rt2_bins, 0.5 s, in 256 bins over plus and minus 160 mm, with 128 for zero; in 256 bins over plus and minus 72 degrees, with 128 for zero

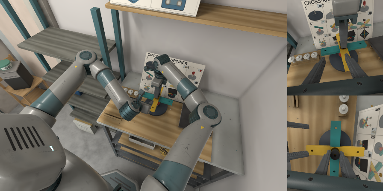R 686 -41 147, 0 0 -100, 100 3 0, 30. L 592 -6 166, 77 6 -63, 8 -100 0, 66. Camera 119 -234 851, 56 29 -77, 48 -88 2

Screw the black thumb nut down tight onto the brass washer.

0 128 128 128 129 128 228 255 129 105 98 128 128 132 124
